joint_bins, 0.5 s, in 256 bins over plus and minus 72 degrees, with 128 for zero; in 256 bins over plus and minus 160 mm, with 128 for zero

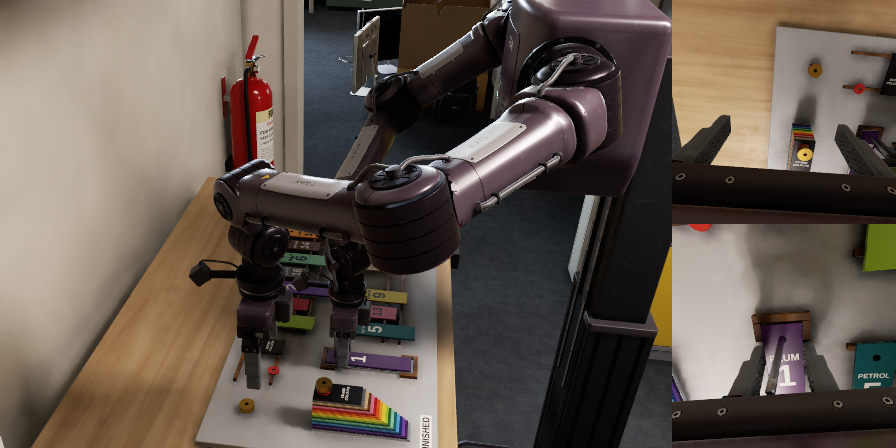R joints 54 4 -102 69 -59 -27 150, 363 58 771, 0 7 -100, 1 -100 -7, 39. L joints 76 53 -96 95 -73 -10 133, 466 267 934, 0 0 -100, 2 -100 0, 110. Torso joints 850. Base. Camera 262 1047 1632, 11 -86 -50, -99 -14 3

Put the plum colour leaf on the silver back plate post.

128 121 128 120 121 126 131 70 128 128 128 128 128 128 128 255 128 128 128 128
